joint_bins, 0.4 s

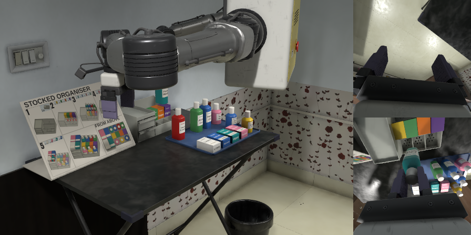R joints 80 68 -94 107 75 -75 64, 491 -400 1022, 12 -5 -99, -39 -92 0, 24. L joints 98 81 -101 138 88 -87 57, 330 342 1109, 0 0 -100, 0 -100 0, 94. Torso joints 436. Base. Camera -176 1343 1467, 31 -89 -33, -95 -32 -1

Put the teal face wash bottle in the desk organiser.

125 91 127 61 137 139 98 52 128 128 128 128 128 128 128 255 128 128 128 128
